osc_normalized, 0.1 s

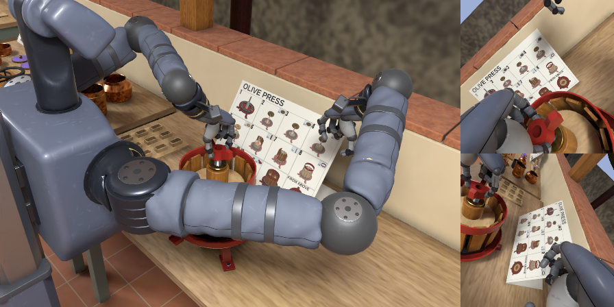R 540 -310 321, 0 0 -100, 34 94 0, 37, tips 15 11 113, 15 83 113, 6 44 74, -10 40 66, -21 39 60. L 384 -88 271, 1 0 -100, -100 6 -1, 21, tips 15 -21 124, 15 -69 125, 6 -45 63, -10 -43 56, -22 -42 51. Base. Camera -214 -695 833, 60 57 -56, 71 -70 4

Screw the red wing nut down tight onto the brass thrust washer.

[0.000, 0.000, 0.000, 0.000, 0.000, 0.000, 0.22, 0.000, 0.000, 0.000, 0.000, 0.000, 0.000, 0.000, 0.000, 0.000, 0.000, 0.000, 0.000, 0.000, 0.000, 0.000, -0.003, -0.001, -0.016, -0.001, 0.004, -0.006, 0.88, 0.000, 0.000, 0.000, 0.000, 0.000, 0.000, 0.000, 0.000, 0.000, 0.000, 0.000, 0.000, 0.000, 0.000, 0.000, 0.000, 0.000, 0.000]
